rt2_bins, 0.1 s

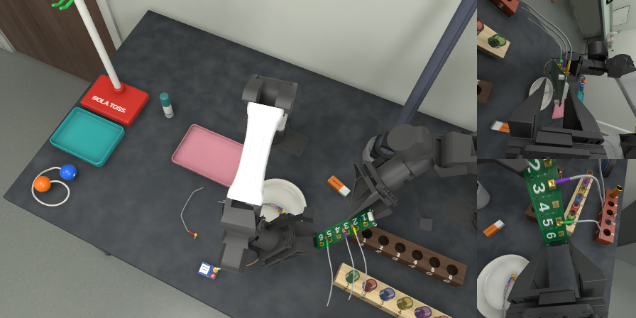R 343 -86 140, -21 73 -65, 85 46 24, 39. L 279 -28 204, 67 -52 -53, 9 -66 75, 36. Camera 625 -123 1048, -39 -20 -90, -44 90 -1

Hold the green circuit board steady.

0 128 128 128 128 128 128 157 128 128 128 128 128 128 133
